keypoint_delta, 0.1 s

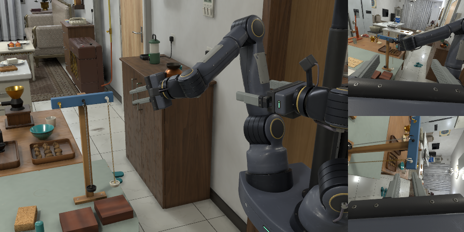R -127 406 1287, -81 34 47, -27 -94 20, 24. L 204 282 945, -61 7 79, 79 -6 61, 110. Camera 832, 0 35 94, 100 0 0

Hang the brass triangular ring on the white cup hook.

R503498497501500501501500501
